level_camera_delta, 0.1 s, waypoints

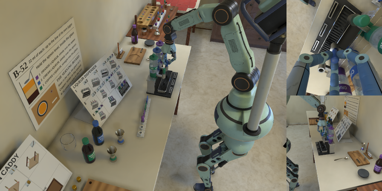R 162 911 1304, -2 100 0, -96 -2 27, 10, tips 0 -12 145, 12 7 145, -11 7 145. Base. Camera 1094, 0 68 73, 100 0 0

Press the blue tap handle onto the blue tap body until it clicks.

R500511500499500499518t500527482i467480472m534480470 B500500500
